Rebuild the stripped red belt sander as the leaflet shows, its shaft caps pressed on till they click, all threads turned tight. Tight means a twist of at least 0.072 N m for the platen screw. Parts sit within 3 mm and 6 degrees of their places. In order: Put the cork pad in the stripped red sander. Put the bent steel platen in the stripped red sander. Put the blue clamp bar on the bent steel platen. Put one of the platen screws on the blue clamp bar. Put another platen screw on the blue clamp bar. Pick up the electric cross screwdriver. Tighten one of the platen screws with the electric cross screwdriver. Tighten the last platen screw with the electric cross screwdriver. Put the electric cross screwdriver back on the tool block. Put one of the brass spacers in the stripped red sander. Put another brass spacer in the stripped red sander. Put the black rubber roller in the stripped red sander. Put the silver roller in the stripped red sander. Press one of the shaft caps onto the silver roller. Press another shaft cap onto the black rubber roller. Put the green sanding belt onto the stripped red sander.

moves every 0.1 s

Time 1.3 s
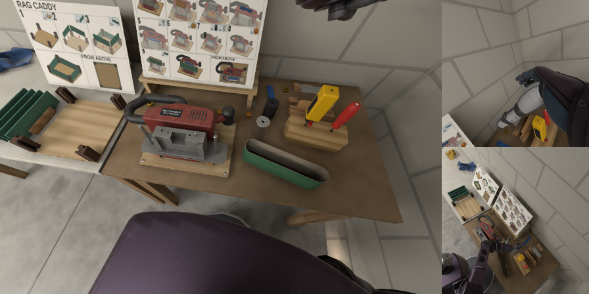C562 R549525335506550586598481505081t513490603i518589604m503590605r489590602l476588586e558479249 E519561

R499500500
hold
Ri501500500r500491501l500498501
Rm501500500r500464495l502480506
Ri502500500m502500500r502446473l505455497
Rr502457456l506448473
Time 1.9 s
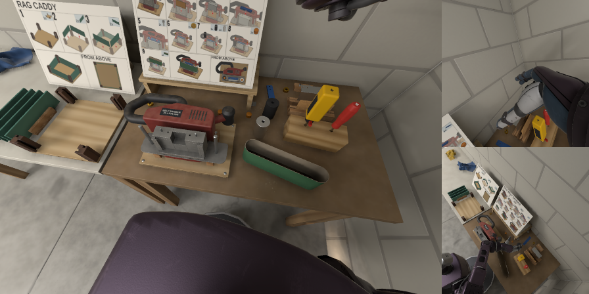C562 R549525335506550586598481505081t513490603i519589604m504590605r489553596l478566591e558479249 E519561

Rr502480463l503468461
Rl501489471
Rl500500486
Rr500500496l501500495
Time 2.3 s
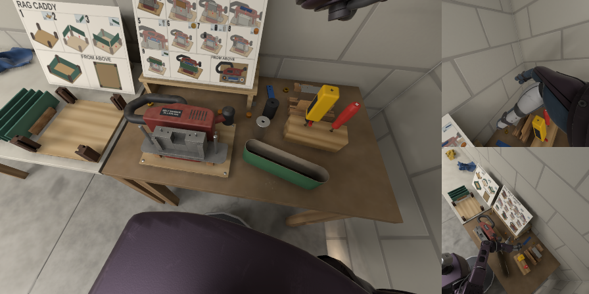C562 R549525335506550586598481505081t513489603i520589604m505590605r491533559l482532553e558479249 E519561

R499497500
R499491500e500491500
R498483500e499482501
R498476500r500500499e500477500
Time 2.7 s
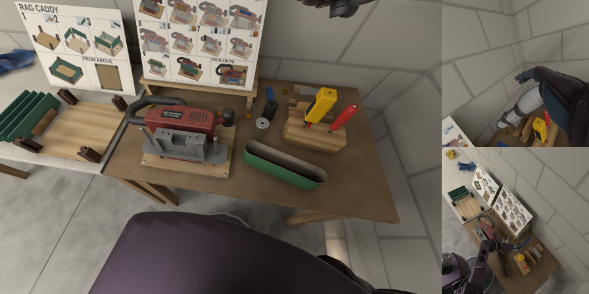C562 R549525335506550586598481505081t513489603i520589604m505590605r491533556l482532550e558479249 E519561

R498472500e501478497
R499474500e501478498
R499478500e500478500
R499480500e500478501
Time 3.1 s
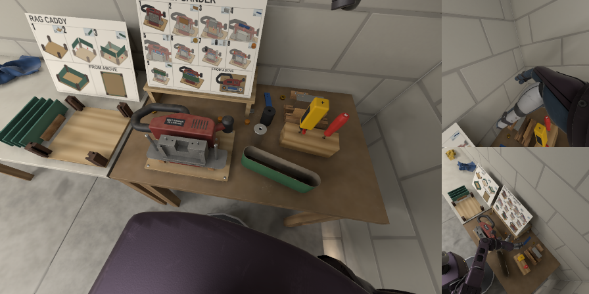C562 R549523335506550586598481505081t513489603i520589604m505590605r492533556l482532550e558479248 E519561

R499479500e500478500
R499482500e499479502
R499489500e499483503
hold
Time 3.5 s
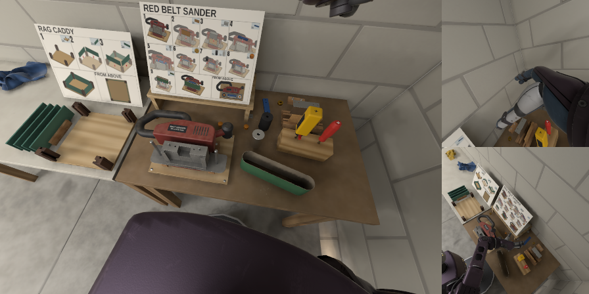C562 R549525335506550586598481505081t513489603i520589604m505590605r492533556l482532550e558479249 E519561

hold
hold
hold
hold
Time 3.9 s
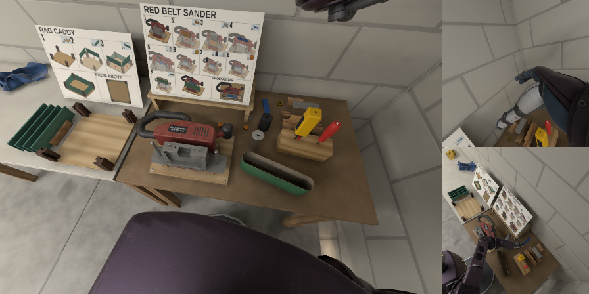C562 R549526335506550586598481505081t513489603i520589604m505590605r492533556l482532550e558479249 E519561

B500496504
B502486514
B505472528
B507459541
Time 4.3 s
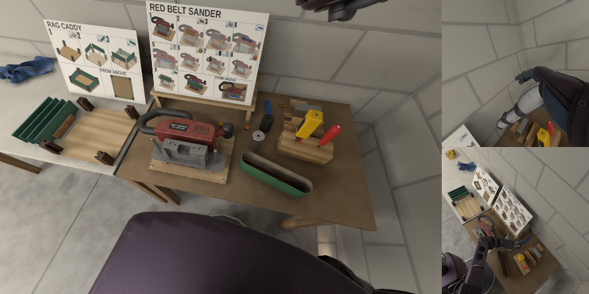C562 R549525335506550586598480505081t513489603i520589604m505590605r492533556l482532550e560479249 E519561

B508451549
B509447554
B509450551
B508458544
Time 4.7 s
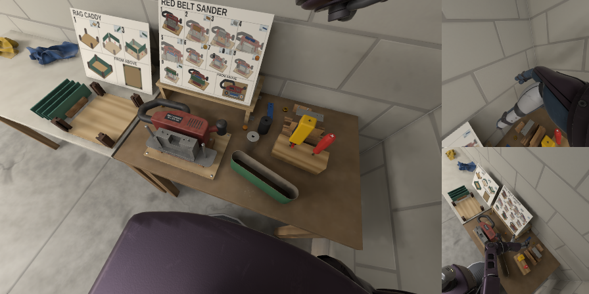C562 R549525335506550586598481505081t513489603i520589604m505590605r492533556l482532550e555479249 E519561

B506469532
B503482518
hold
hold
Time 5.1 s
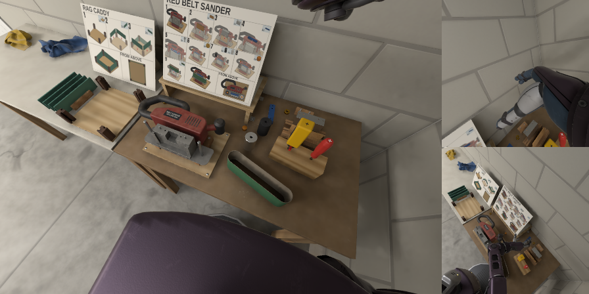C562 R548526335506550586598481505081t513489603i520589604m505590605r492533556l482532550e556479249 E519561

hold
hold
hold
hold
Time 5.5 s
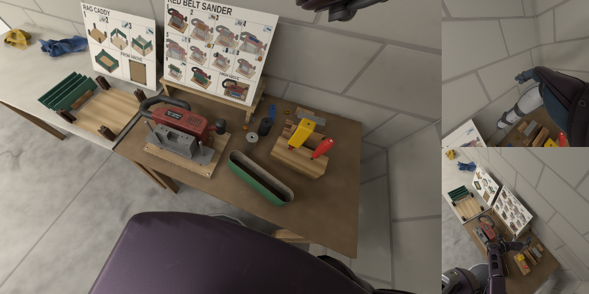C562 R549526335506550586598481505081t513489603i520589604m505590605r492533556l482532550e558479249 E519561

hold
hold
R498500500
R498502500499500501500
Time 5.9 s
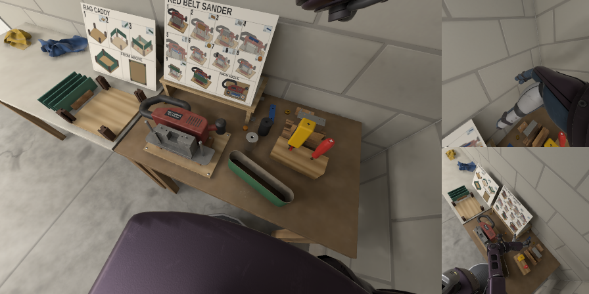C562 R549526335506550586598481505081t513489603i520589604m505590605r492533556l482532550e558479249 E519561

R497505500498500505500
R495510501497500509500e503501502
R492515502496500514500e504502503
R488519501494500519500e506503504
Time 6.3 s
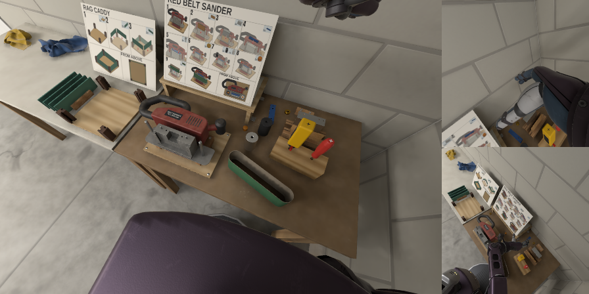C562 R546531335497555584600497505081t513489603i520589604m505590605r492533556l482532550e559480250 E519561

R484522501492500524500e509504504
R479523501492500529500e510505505
R472523500492501534500e512506506
R465520499491501539500e514507507
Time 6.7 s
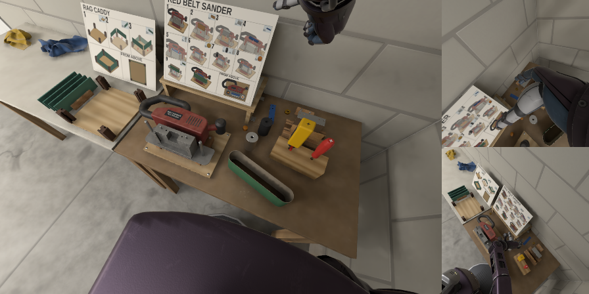C562 R536540335473557577591540502081t513489603i520589604m505590605r492533556l482532550e563482252 E519561

R460514500491502544500e515508508
R455505502492504549500e517510508
R452494504492506553500e518512509
R453480507493508556500e519513509
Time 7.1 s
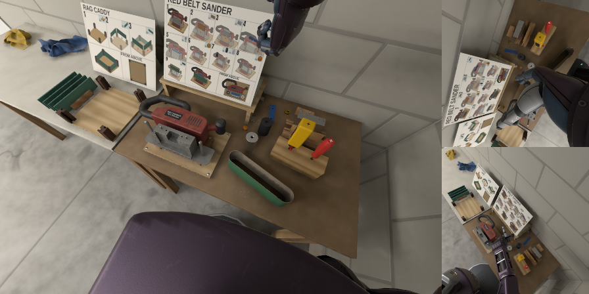C562 R516540336444535575542590489081t513489603i520589604m505590605r492533556l482532550e569485256 E519561

R458467512493511559500e520514509
R468455518494514562500e521516509
R482444524494518564500e522517509
R500437531494522565500e522518508
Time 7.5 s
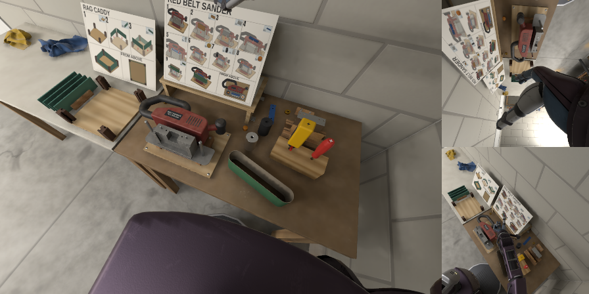C562 R506519345452492587454587482081t513489603i520589604m505590605r492533556l482532550e576491259 E519561

R520437536493525565500e521519508
R540443539491528564500
R560454540489531563500
R575468538488533562500e521522506
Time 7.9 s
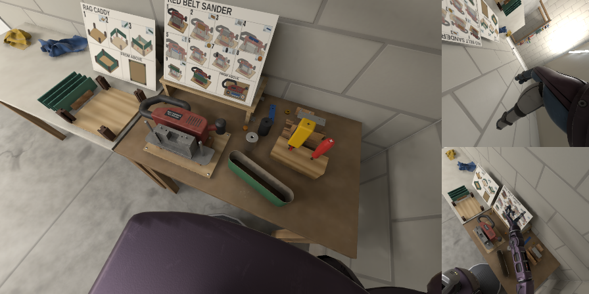C562 R527497362506485599401514508081t513489603i520589604m505590605r492533556l482532550e584498262 E519561

R584487532486534558500e521523506
R589507526482535556500e519522505
R587524517480534553500e517520503
R578538507478533550500e515520502
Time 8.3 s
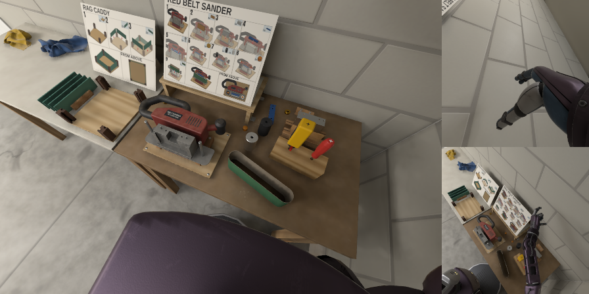C562 R564503371546533582433452557081t513489603i520589604m505590605r492533556l482532550e591507263 E519561

R569548497476531547500e514519501
R557554488475529545500e513518500
R545555481475527542500e512516499
R533552476475524538500e511515499
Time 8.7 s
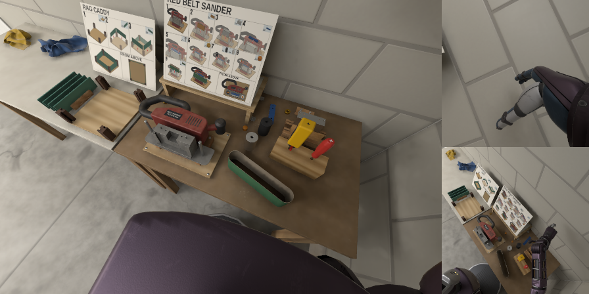C562 R587527364534584543495456590081t513489603i520589604m505590605r492533556l482532550e597514263 E519561

R522547473475520535500
R513542472477518532500
R507534473479515528500
R502527475481512524500
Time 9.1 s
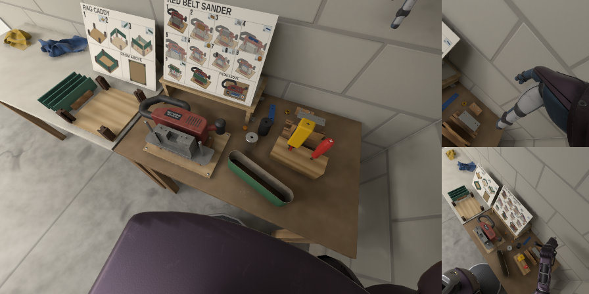C562 R591545352498600509531493595081t513489603i520589604m505590605r492533556l482532550e600520263 E519561

R499521477484510521500
R498514481487508517500
R497510485490506513500
R497506490493503508500
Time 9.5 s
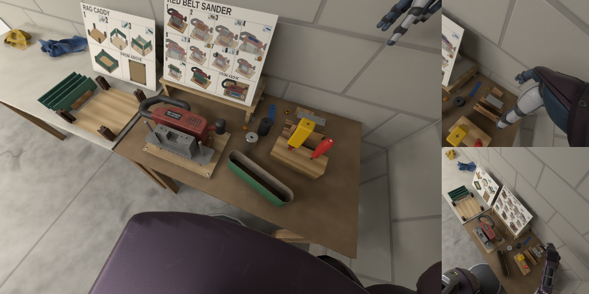C562 R590551344475597493539517590081t513489603i520589604m505590605r492533556l482532550e602523262 E519561

R498502495
R499500498499501501500
hold
R498499499500500500500
hold
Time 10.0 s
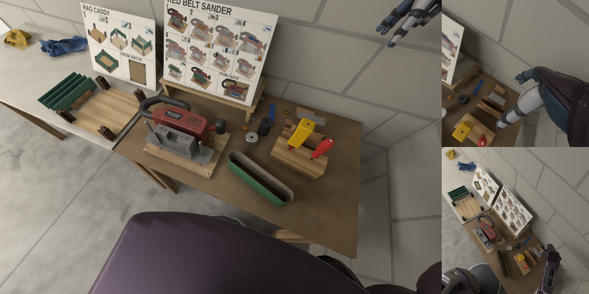C562 R590551344473596491540519590081t513489603i520589604m505590605r492533556l482532550e603523262 E519561

R498493499t500509501i500488501m500491500
R499478499t500512501i500485501m500488500e493486501
R499464499t500513501i500487500m500488500e486475501
R499456498t500512500i500489500m500488500e482470502
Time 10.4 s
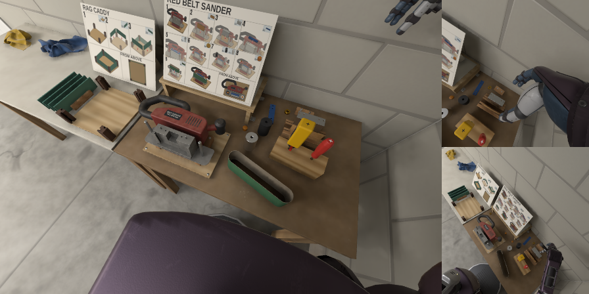C562 R590543344473596491540519590064t513501605i520575605m505579605r492533556l482532550e599518262 E519561

R499470497t500512500i500488500m500488500e486477499
R499508498t500512500i500488500m500488500e501495494
R500541499t500512500i500493500m500488500
R501557499t500509500i500495500m500495500
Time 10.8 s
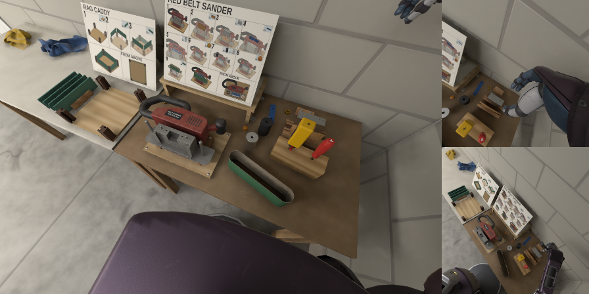C562 R591544343473596491540519590036t513515605i520562605m505564605r492533556l482532550e599515261 E519561

R500557500t500503500i500497500m500495500
R498555499i500499500m500499500e513521496
R497555499t501511497i499493499m500492498r500501498l500501499e510519498
R498555499t500504499i500497499m500498499r500501500l500500499
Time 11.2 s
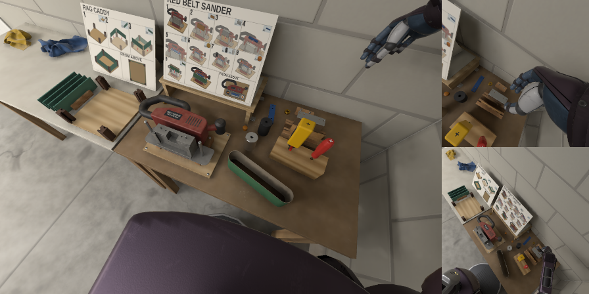C562 R591568343473596491540519590026t513520604i520558605m505559605r492534555l482533550e605524259 E519561

R499556499t499500500i500501500m500499500
R500556499t499495501m500502501r500500501
R499556499i500502501e504521505
R499555499
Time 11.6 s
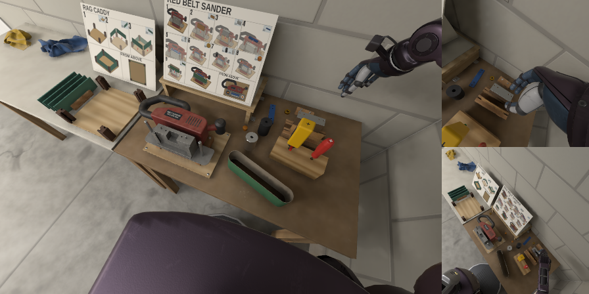C562 R591592343473596491540519590026t512520604i520559605m505558605r492534556l482533550e607533260 E519561

R498556499
R499556499
R499554499e497523511
R499553499
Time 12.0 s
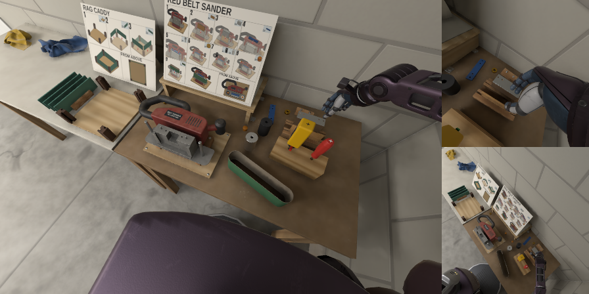C562 R591615343473596491539520590026t512520604i520558606m505558605r492534556l482533550e607544264 E519561

R498545500
R497534501
R497521501
R497511501500500499500
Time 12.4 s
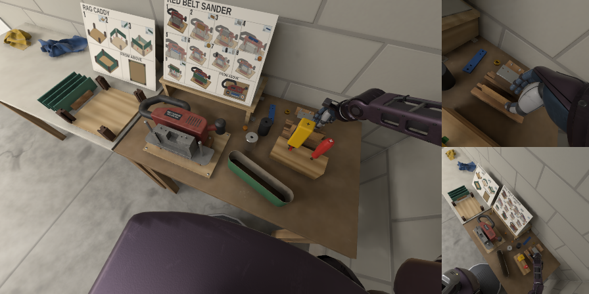C562 R590630343473596491539519590026t512520604i520558606m505558605r492534556l482533550e605551268 E519561

R498505500
R498502500
hold
hold
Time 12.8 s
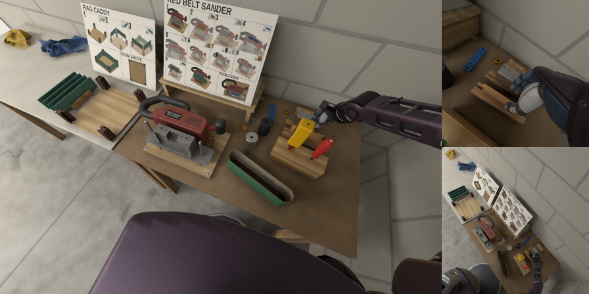C562 R590632343474596491540519590026t512520604i520558606m505558605r492534556l482533550e604552268 E519561

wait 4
R498499499
hold
hold
R499506500500501500500
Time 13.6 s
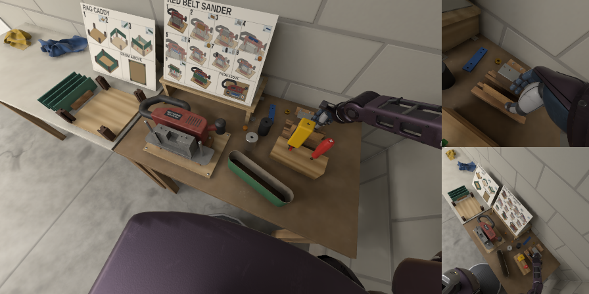C562 R590632343474596491540519590026t512520604i520558606m505558605r492534556l482533550e604552268 E519561

R499513500501502500500
R498516500
R497514499
R496512499
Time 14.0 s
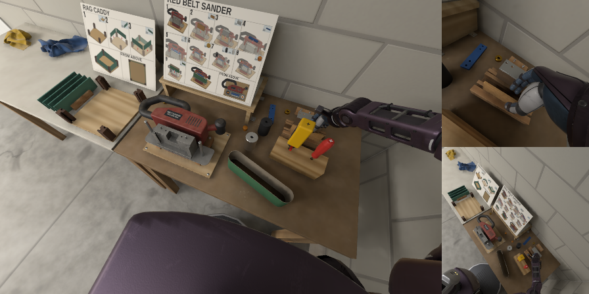C562 R589638343473596492541519589026t512520604i520558606m505558605r492534556l482533550e603556270 E519561

R496510499
hold
R498501499
hold
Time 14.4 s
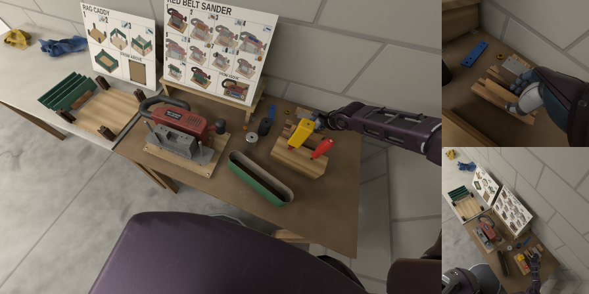C562 R589641343473596492541519589026t512520604i520558606m505558605r492534556l482533550e603558270 E519561

Rt500505500i500494500m500495500
hold
Ri500494499m500495500
Rt500504500i500493499m500495500
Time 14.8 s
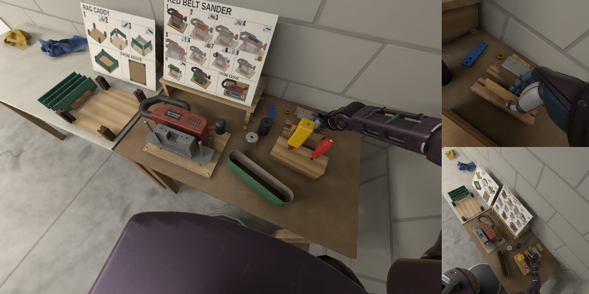C562 R589641343473596492541519589016t512524604i520552605m505553605r492534556l482533550e603558270 E519561

Rt500503500m500495500
Rt500504500i500496500m500495500
Rt500504500i500496500m500495500
Rt500504500i500496500m500495500
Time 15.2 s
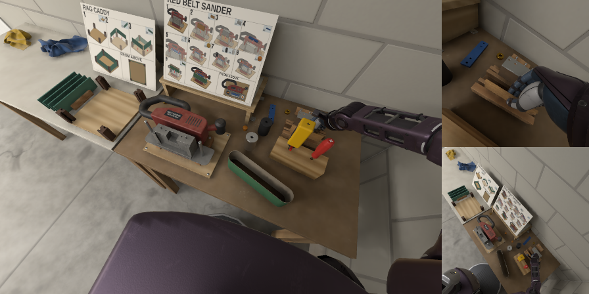C562 R589641343473596492541519589005t512529604i520546605m505547606r492534556l482533550e603558270 E519561

Rt500504500i500496500m500495500
Ri500500501m500500499
Rt501504499i499499499m500498498r500500499
Rt501508497i499496498m500495497r500500497l500501498
Rt501508497l501500498
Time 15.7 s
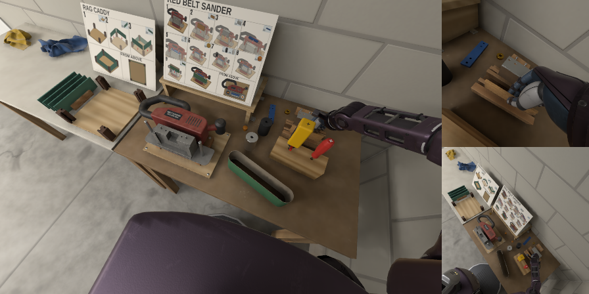C562 R589641343474596492541519589002t513531604i520545605m506546605r492534554l482533548e603558270 E519561

Rt501508497i499495498m499494498l501500498
Rr500500498l501500498
Rr500500498
Rr500500498l500500498
hold
Rr500500498l500500498
R499495499
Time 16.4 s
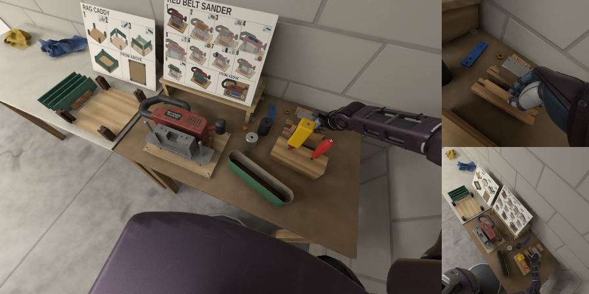C562 R589641343474596492541519589002t513531604i519545605m505545605r492534550l482533545e603558270 E519561

R499486499
R498474499r500501498l500501499
R499464499
R499455499
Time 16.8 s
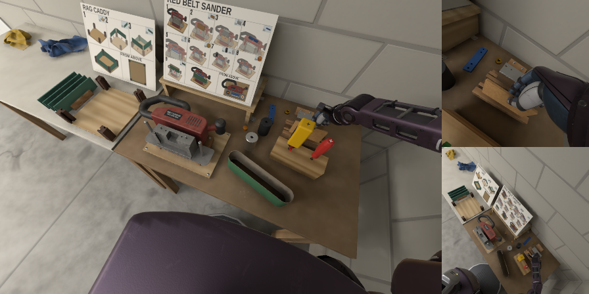C562 R589631343474596492541518589001t513531604i519545605m505545605r492534548l482534544e605553268 E519561

R499450500
R499447500e505473489
R499447499e503473491
R498448499t500508498r500501499l500501499e502476491
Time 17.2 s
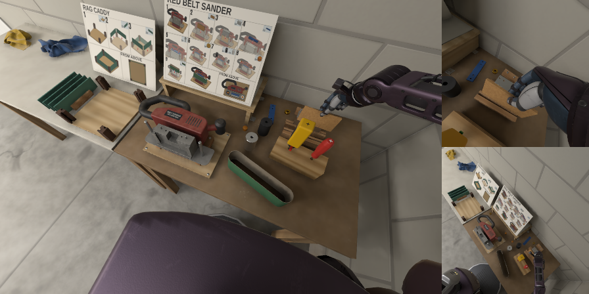C562 R589610343474596493541518589001t513531604i519545605m505545605r492535548l482534543e607542263 E519561

R498448499e501477491
R499447499e499477494
R499447500
R498451500
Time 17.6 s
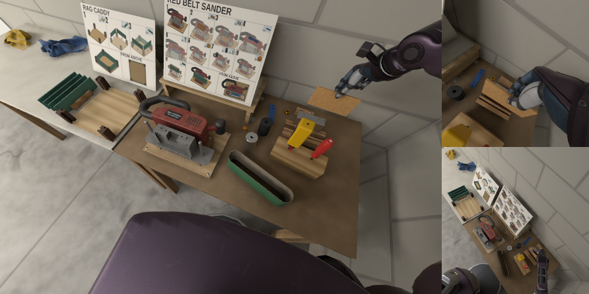C562 R589589343473596493541518589001t512531604i519545605m505545605r492536547l482535542e607533260 E519561

R498458499
R499470500
R499485500
hold
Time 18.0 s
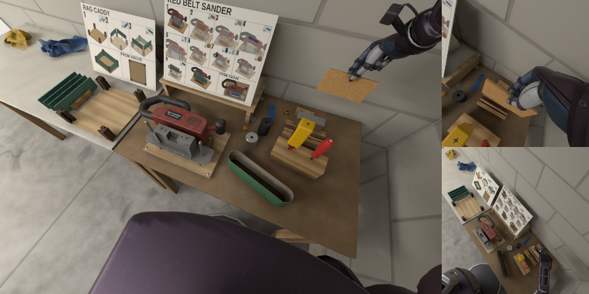C562 R589576343474596492541518589001t512531604i519545605m505545605r492536547l482535542e606528259 E519561

hold
hold
hold
hold
B497505500
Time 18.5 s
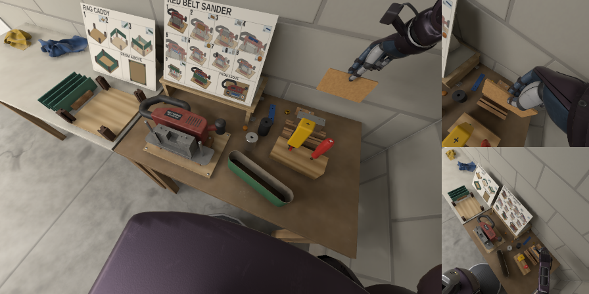C562 R589576343473596492541519589001t512531604i519545605m505545605r492536547l482535542e606528259 E519561

B492513501
R496498499500500500500 B486522502
R494497498 B480531504
B475539504
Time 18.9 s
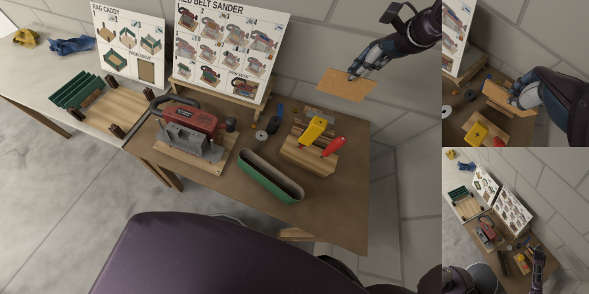C562 R588576343473596492541519589001t512531604i519545605m505545605r492536547l482535542e607528260 E519561

B470546505
B467551505
B464555506
B463557506
